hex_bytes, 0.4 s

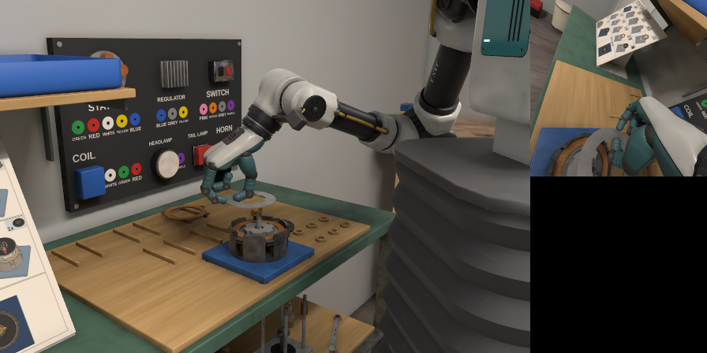R -66 283 812, -4 100 6, -93 -1 -35, 6, tips 17 29 107, 19 56 108, 7 44 70, -10 40 62, -20 37 58. Base. Camera 405, 0 27 96, 100 -1 0

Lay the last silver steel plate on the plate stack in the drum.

8307F997A800800800FFF800800800800800800800800800800800800800800800800800800
